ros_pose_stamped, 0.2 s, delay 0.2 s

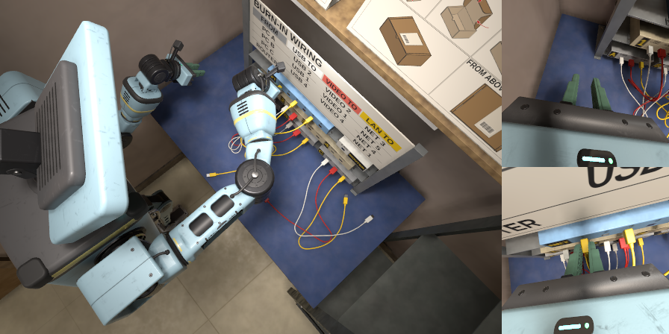R 663 -11 219, 60 -2 -80, -1 -100 2, 13. L 513 244 185, 72 0 -70, -1 -100 -1, 24. Base. Camera 225 -379 1166, 19 21 -96, 76 -65 0
right_pose: {position: {x: 0.6630, y: -0.0113, z: 0.2188}, orientation: {x: 0.949, y: -0.002, z: 0.315, w: 0.009}}
right_gripper: {position: 0.0129}
left_pose: {position: {x: 0.5125, y: 0.2438, z: 0.1847}, orientation: {x: -0.921, y: 0.003, z: -0.389, w: 0.001}}
left_gripper: {position: 0.0238}
base: {forward: 0.0000, left: 0.0000, turn_left: 0.000}

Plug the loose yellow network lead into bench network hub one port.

right_pose: {position: {x: 0.6678, y: -0.0134, z: 0.2177}, orientation: {x: 0.949, y: -0.002, z: 0.316, w: 0.009}}
right_gripper: {position: 0.0066}
left_pose: {position: {x: 0.5128, y: 0.2438, z: 0.1849}, orientation: {x: -0.921, y: 0.003, z: -0.389, w: 0.001}}
base: {forward: -0.0002, left: 0.0000, turn_left: 0.000}
